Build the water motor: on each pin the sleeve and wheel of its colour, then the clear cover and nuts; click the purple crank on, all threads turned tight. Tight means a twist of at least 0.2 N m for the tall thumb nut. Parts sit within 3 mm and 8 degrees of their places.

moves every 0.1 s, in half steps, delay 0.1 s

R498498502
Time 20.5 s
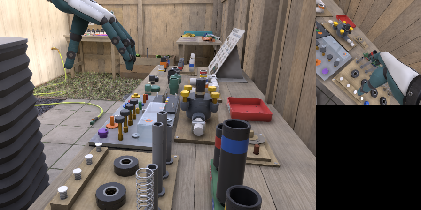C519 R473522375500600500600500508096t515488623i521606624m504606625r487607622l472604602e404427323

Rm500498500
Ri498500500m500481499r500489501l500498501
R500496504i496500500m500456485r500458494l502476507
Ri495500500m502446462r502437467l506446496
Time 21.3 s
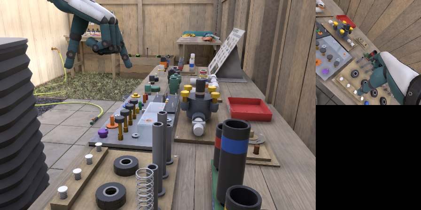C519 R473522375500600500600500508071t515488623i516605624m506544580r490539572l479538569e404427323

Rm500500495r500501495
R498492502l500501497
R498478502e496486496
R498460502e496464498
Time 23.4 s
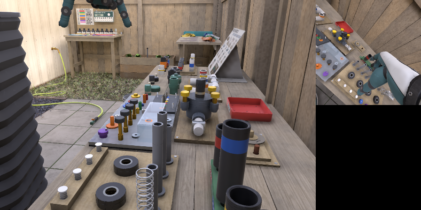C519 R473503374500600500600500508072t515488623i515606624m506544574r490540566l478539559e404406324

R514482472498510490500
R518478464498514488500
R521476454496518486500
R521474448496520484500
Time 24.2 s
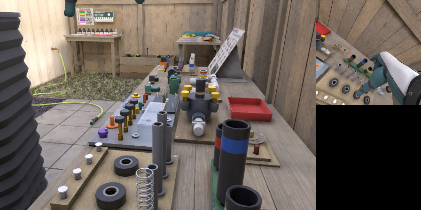C519 R480495356518598495597482485072t515488623i515606624m506544574r490540566l478539559e392419313

R501484424498534486500
R495490424498536488500
R487496426500538490500
R481504430502538494500
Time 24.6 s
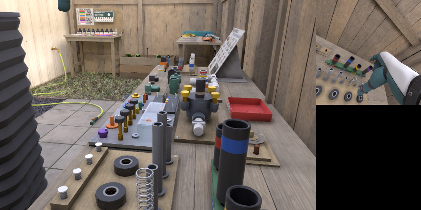C519 R481492341525596489589473464072t515488623i515606624m506544574r490540566l478539559e383435307

R477512438504538498500
R473520446504536500500
R471526456504536504500
R468534468508534506500e482596522
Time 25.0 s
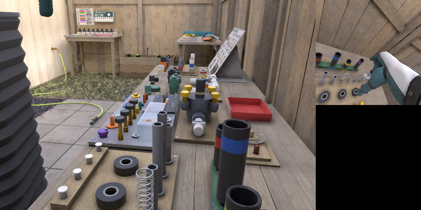C519 R476495327524596485577472442072t515488623i515606624m506544574r490540566l478539559e376456307

R466536476508532508500e488600530
R466540488512528510500e492616538
R468538496510526512500
R472536504512522512500
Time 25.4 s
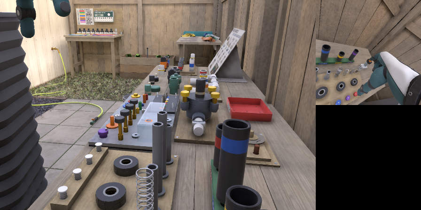C519 R469502321516598487563480425072t515488623i515606624m506544574r490540566l478539559e373475312

R474538512512520512500
R476534514510516512500
R480530518510514510500
R484522518510510508500
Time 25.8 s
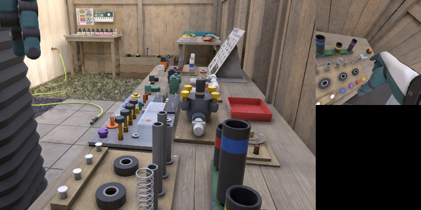C519 R463510323507600494554491416072t515488623i515606624m506544574r490540566l478539559e374490321

R488518518508508508500
R492512516506506506500
R494508512504504506500
R498502508
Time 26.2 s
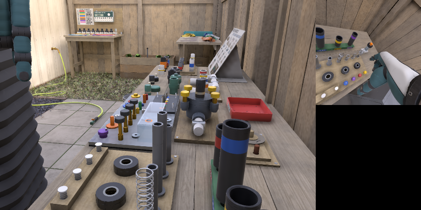C519 R460514326501600499549499413072t515488623i515606624m506544574r490540566l478539559e375496326

hold
hold
R500498502
hold
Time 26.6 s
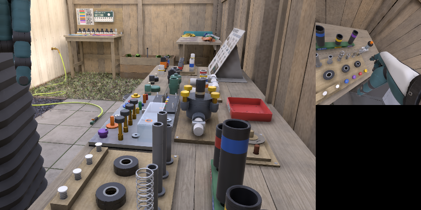C519 R460515326500600500548500412072t515488623i515606624m506544574r490540566l478539559e376498328

hold
B501505503
B503515509
B506526515
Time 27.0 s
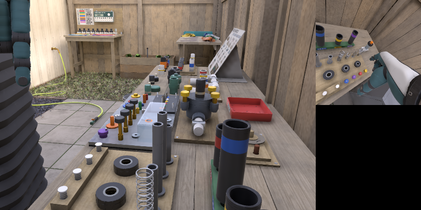C519 R460515327500600500548500412072t515488623i515606624m506544574r490540566l478539559e376497328

B508537521
B510547527
B511554531
B512560535
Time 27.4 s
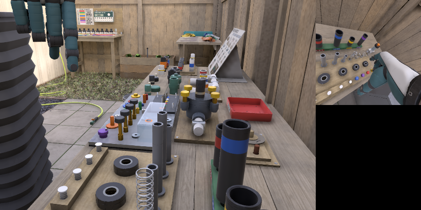C519 R468515348500600500554500416072t515488623i515606624m506544574r490540566l478539559e385499345

B512563537
B513565538
B512563537
B512562536
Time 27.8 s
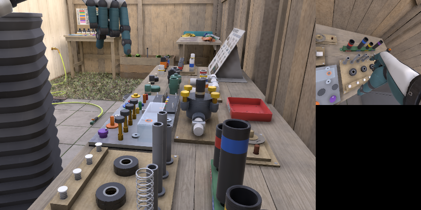C519 R479515388500600500562500422072t515488623i515606624m506544574r490540566l478539559e396498375

B511557533
B510549529
B509541524
B507532519
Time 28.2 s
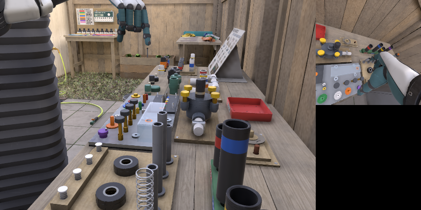C519 R486515426500600500570500429072t515488623i515606624m506544574r490540566l478539559e404497403

B504521512
B502510506
hold
hold
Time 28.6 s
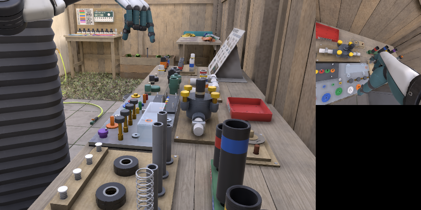C519 R487515441500600499573500431072t515488623i515606624m506544574r490540566l478539559e407497415

hold
hold
hold
hold
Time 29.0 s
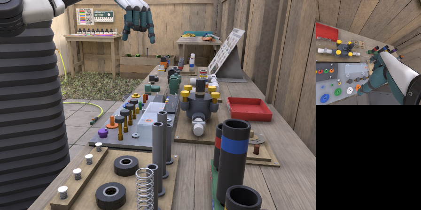C519 R487515440500600500573500431072t515488623i515606624m506544574r490540566l478539559e407497415

hold
hold
hold
hold
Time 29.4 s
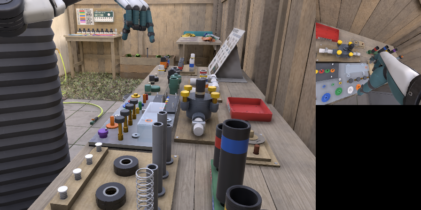C519 R487515441500600500573500431072t515488623i515606624m506544574r490540566l478539559e407497415

E499500
E486500
E458499
E424498
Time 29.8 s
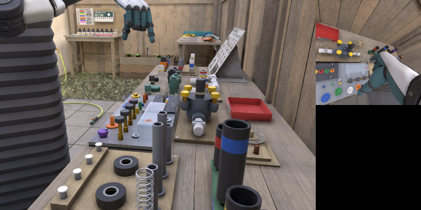C519 R487515440500600500573500431072t515488623i515606624m506544574r490540566l478539559e407497415

E397497
E386496
E393496
E420497
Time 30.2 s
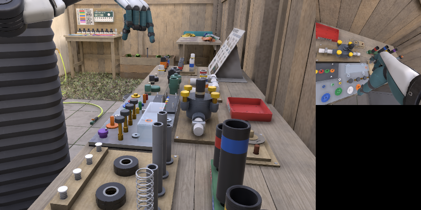C519 R487515440500600500573500431072t515488623i515606624m506544574r490540566l478539559e407497415

hold
hold
hold
hold
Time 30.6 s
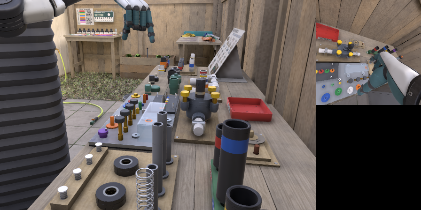C519 R487515440500600500573500431072t515488623i515606624m506544574r490540566l478539559e407497415

hold
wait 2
R501506508500494500500t500510502i500490502
R501514515500488500500t500512502i500489502
R499526522500480500500t500514501i500487501
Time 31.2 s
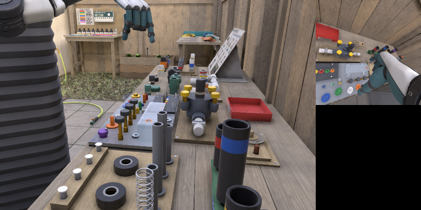C519 R487515441500600500574500432067t515490624i515602625m506544574r490540566l478539559e407498415

R501532525500476500500t500510500i500489500
R500542530500470500500t500508499i500490499
R502546535500464500500t500509499i500490499
R501552538500460500500t500510500i500488500
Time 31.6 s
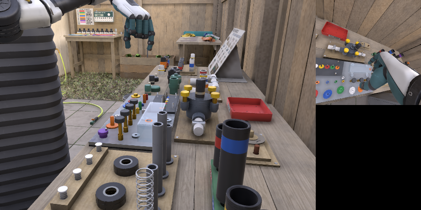C519 R487522445500600500583500445044t515506625i515586626m506544574r490540566l478539559e403501417

R503554537499460498500t500511500i500488500
R501556538499460498500t500510500i500488500
R501556540500460500500t500509500i500493500
R501554538500460500500t500509500
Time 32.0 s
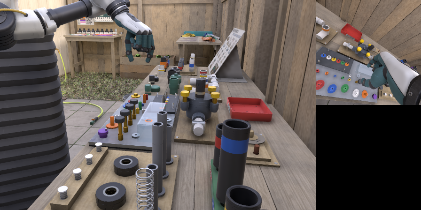C519 R488533451500600499595500469024t515519624i515571625m506544574r490540566l478539559e396507422

R499556539502460499500t500499500
R499558539502458499500t501513497i502483496m500500499r500500499l501500499
R499558539502458499500t500504500i500497500m500500501r499500500l501500500
R501558538499460498500t501520494i502484494m500500499r500500499l500500499
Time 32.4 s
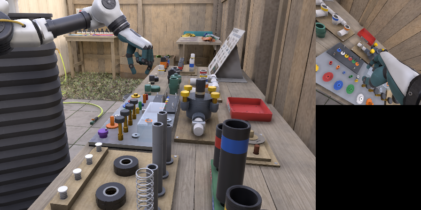C519 R488544459499600500600501496012t515526624i516564625m506544574r490540566l479539559e391512427

R499560539500460500500t499497501i498507502m500500501r500500501l500500501
R499560539500462500500
R499556534500464500500t499491503
R499552528500470500500
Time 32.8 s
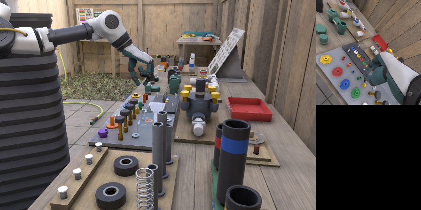C519 R488557466500600500597501523006t515532623i515562625m506544575r490540566l479539560e389515433

R499546522502476499500i500501500
R499540515502484499500
R498534511500488500500
R498528507
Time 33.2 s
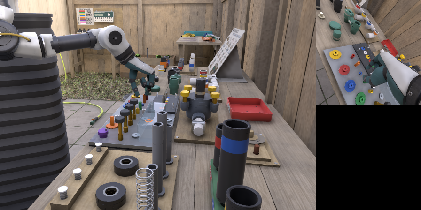C519 R488566470500600500592500540011t515528625i515565626m506544575r490540567l479539560e389517437

R499522504
R499514503
hold
hold
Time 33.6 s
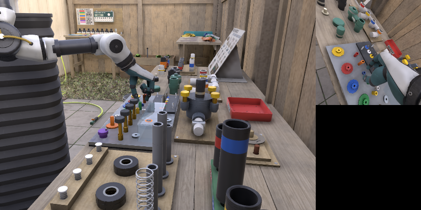C519 R488572471500600500591501542011t515528625i515565625m506544575r490540567l479539560e389519440

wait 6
R499494503
hold
hold
R501498502
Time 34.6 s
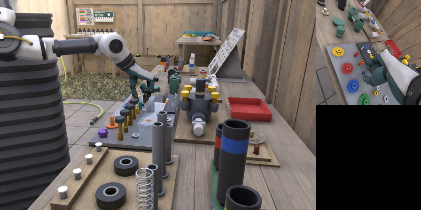C519 R488571471500600500591500542011t515528625i515565625m506544575r490540567l479539560e389519440

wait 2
R501504502
R501510502
R500516500
R500516500
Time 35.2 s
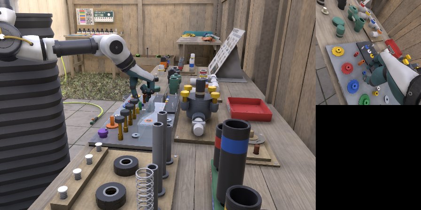C519 R488572471499600500591501542011t515528625i515565625m506544575r490540567l479539560e389519441

R501514502
R501508502
R499504503
R498504501
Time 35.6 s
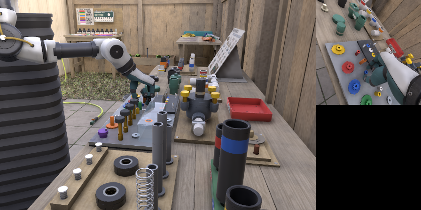C519 R488575471500600500591500542010t515528625i515564625m506544575r490540567l479539560e390519442

R498504501500500500500
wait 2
R498500501i500502500
R498498501t500506500i500496500
hold
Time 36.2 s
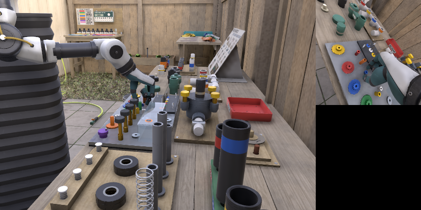C519 R488575471500600500591500542010t515529624i515565625m506544575r490540567l479539560e389519442

R499498503t500506500i500495500
Rt500505500i501494500
Rt500505500i501494500
Rt500505500i501493500
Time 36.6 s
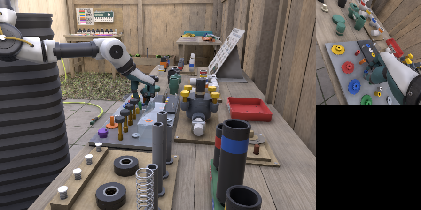C519 R488575471500600500591500542002t515535625i515561626m506544575r490540567l479539560e389519441

Rt501503498i501495498m500500499r500500499l500500499
Rt501505498i501493497m500500497r500500497l500500498
Rl501500497
Ri501495499m500500497r500500497
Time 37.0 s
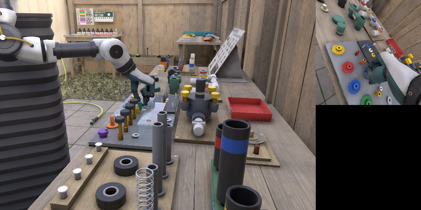C519 R488575471500600500591500542000t515536624i516559626m506544574r490540565l478539559e389519442

Rm500500497r500500497l500501498
hold
hold
R499496503m500500498r500501499l500500499
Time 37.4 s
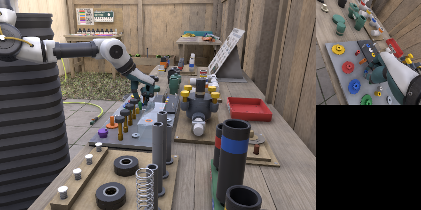C519 R488575471500600500591500542000t515536625i516559626m506544570r490540562l478540556e389519441

R501492502
R504476505
R510460511
R533448533
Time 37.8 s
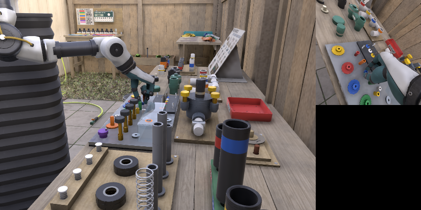C519 R488573471500600500591500542000t515536625i516559626m506544568r490541561l478540555e389519441

R555446555
R577454572
R584468581
R577482574
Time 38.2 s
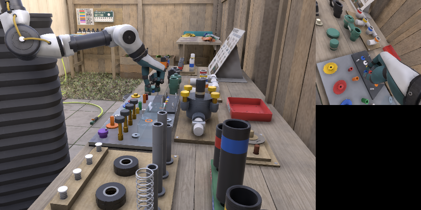C519 R500564481500600500591500542000t515536625i516559626m506544568r490541561l478540555e399520450

R560492561
R537508538
R517518519
R505516507
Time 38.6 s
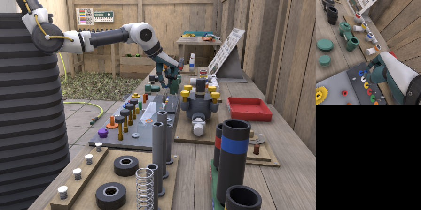C519 R511564492499600500591501542000t515536625i516559626m506544568r490541561l478540555e411518466

hold
hold
hold
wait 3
Rt502505499
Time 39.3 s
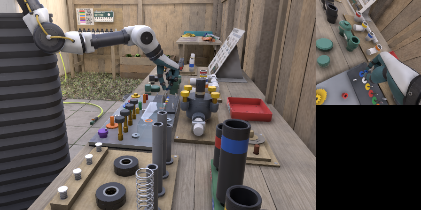C519 R511566492500600500591500542000t515536625i516559626m506544568r490541561l478540555e412518467

hold
R496496499
hold
hold
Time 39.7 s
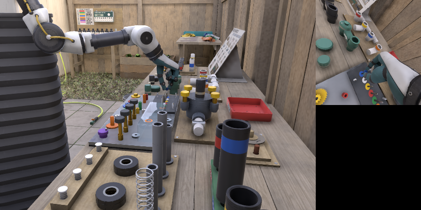C519 R511566492500600500591500542000t516536625i516559626m506544568r490541561l478540555e412518467

hold
R499500498
R499502496
R499502496
R497500499
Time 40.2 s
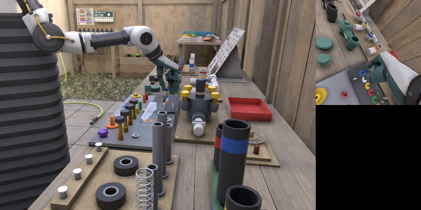C519 R511567491500600500591500542000t516536625i516559626m506544568r490541561l478540555e411518466

R498500501
R498502501
R499504503
R499506503
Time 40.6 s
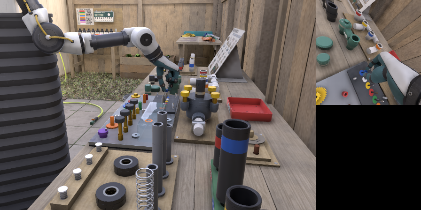C519 R511567491500600500591500542000t516536625i516559626m506544568r490541561l478540555e411518466

R496510501
R496516501
R496518501
R498518501
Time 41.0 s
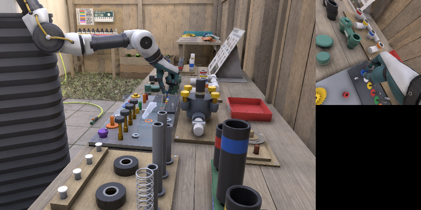C519 R511570491500600500591500542000t516537625i516559626m506544568r490541561l478540555e411518467

R498512501
R498506501
hold
hold
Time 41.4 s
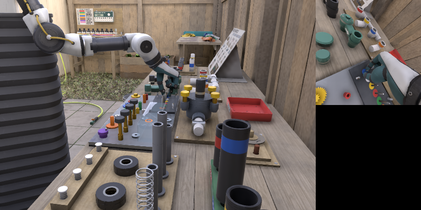C519 R511573491500600500591500542000t516537625i516559626m506544568r490541561l478540555e411518467

hold
Rt500502499i500497499
Rt500501500i500499500
Rt500498500i500502500
Rt500496500i500504500
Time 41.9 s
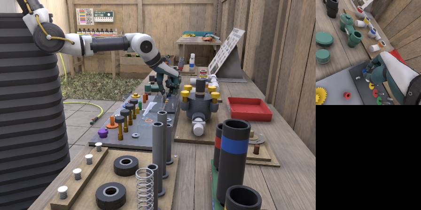C519 R511573491500600500591500542001t516536625i516559626m506544568r490541561l478540555e411518467

Rt500491499i499508499m500500502r500500501l500500501
Rt500493500i499506499r500500502l501499502
Rt499496500i499503500m500500502l501499503
Ri499499500m500500502r500500502
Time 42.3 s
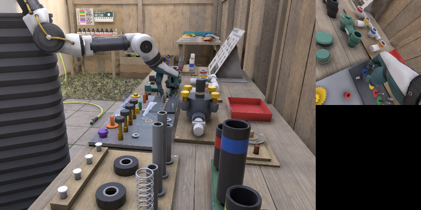C519 R511573491500600500591500542011t516529624i516566626m506544570r490541562l478540556e411518467

Ri500499500m500500502r500500502l500500502
R498494501m500500502r500500502
R496482501t500501500i500499500m500500502r500500502l500500501
R496464499500504500500m500500502
R492454496499514498500
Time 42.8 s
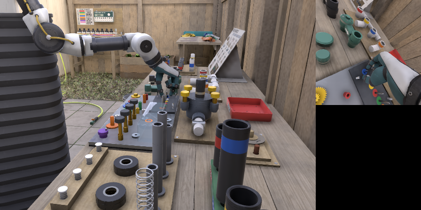C519 R511572491500600500591500542012t515528625i515566626m506544572r490541565l479539559e411518467

R487456492499528498500
R478466485499544498500
R472472476501558497500
R471480466501568497500
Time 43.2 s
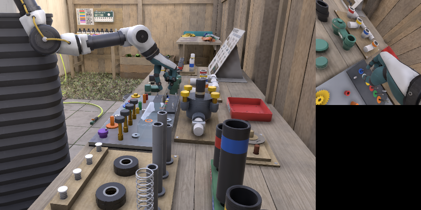C519 R509565490501600500596499526011t515529625i515565626m506544574r490541566l479539559e407520467

R471484461499572498500
R472488452499576498500
R474492450499576498500
R474498445499574498500
